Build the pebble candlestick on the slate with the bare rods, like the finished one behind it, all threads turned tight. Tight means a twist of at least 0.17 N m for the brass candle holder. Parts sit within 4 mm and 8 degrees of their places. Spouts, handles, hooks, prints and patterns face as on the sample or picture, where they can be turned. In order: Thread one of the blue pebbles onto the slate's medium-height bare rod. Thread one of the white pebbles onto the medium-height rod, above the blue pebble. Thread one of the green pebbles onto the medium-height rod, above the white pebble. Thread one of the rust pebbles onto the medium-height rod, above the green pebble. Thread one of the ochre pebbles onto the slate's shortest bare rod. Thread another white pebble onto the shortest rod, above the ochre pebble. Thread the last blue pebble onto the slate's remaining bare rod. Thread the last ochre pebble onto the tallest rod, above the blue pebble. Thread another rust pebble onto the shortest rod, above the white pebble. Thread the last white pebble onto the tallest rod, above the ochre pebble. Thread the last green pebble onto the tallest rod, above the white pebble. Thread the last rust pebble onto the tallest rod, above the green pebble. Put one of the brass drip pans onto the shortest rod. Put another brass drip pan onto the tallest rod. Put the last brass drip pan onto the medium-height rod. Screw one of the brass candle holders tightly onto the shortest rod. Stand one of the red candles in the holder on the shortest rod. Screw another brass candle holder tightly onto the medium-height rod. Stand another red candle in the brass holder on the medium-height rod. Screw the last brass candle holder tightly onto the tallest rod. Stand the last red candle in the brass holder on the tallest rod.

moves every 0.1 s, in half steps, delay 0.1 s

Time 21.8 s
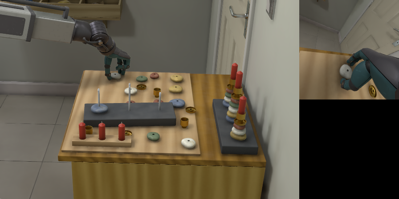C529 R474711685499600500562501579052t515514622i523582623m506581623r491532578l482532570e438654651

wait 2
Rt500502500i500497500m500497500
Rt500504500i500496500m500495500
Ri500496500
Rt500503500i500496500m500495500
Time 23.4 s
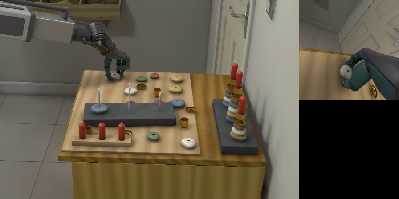C529 R474712686500600500562500579039t515516622i524571623m506570623r491532578l482532570e438655651

Rt501518496i499491498m500494497r500499496l502499496
Ri499491498m500492497r500499496
Rt502517496i499490498m500491497r500499496l502499496
Rr500499496l501499496
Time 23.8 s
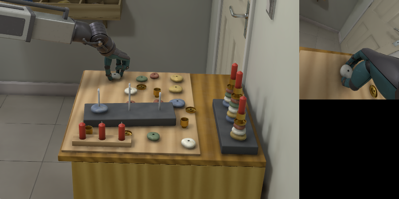C529 R474712685500600500562500579036t515519622i524570623m506570622r491531575l483531566e438655651

Rr500499496l501499496
Rt502517496r500499496l501499496
Rr500499496l501500497
R501494496r500499496
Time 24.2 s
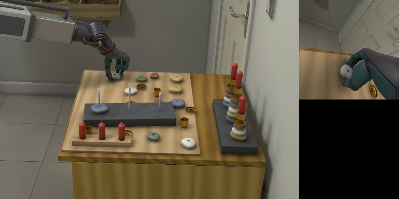C529 R474712685499600500562501579036t515519622i524570623m506569622r492529570l484530561e438655651

R501482496r500499496l500501498
R500470482
R499460462r500500496l500501499
R496456438
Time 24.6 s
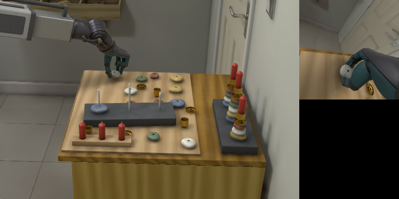C529 R474709684500600500562501579036t515519622i524570623m506569622r492528567l483531558e438652649

R492456418
R492460406t502518496r500500497
R492462403
R492464400
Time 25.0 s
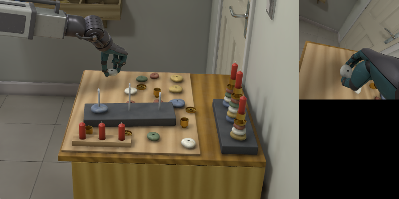C529 R473699666500600500562500579036t515519622i524570623m506569622r492529565l483531557e435645636

R492464400
R491466401
R492466403
R493466401
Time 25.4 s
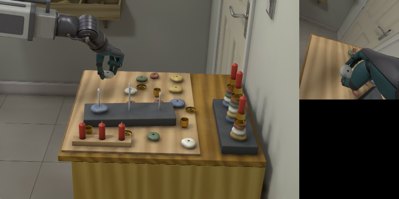C529 R470691646500600500562500579036t515519622i524569623m506569622r492528564l483531557e432638619

R492466400
R491466401
R492466400
R494470404
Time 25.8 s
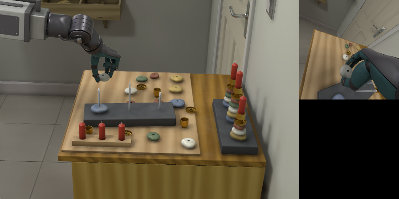C529 R468684625500600500562500579036t515519622i524569623m506569622r492528564l483531557e429632603

R496476411
R495488429
R497504452
R500510476
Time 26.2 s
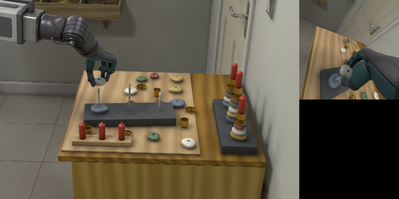C529 R467680608500600500562500579036t515519622i524569623m506569622r492528564l483531557e428628588

R502508491
R503502497
Rt503518495m500493498l501500500
hold
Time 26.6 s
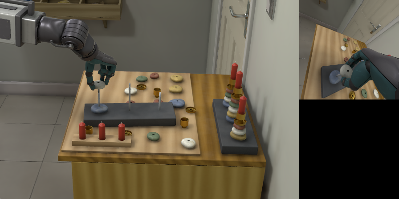C529 R467681606500600500562500579036t515519622i524569623m506569622r492528564l483531557e428629586

R502502501497500503500
R502506501496500505500
R503508500496498505500
R503508500
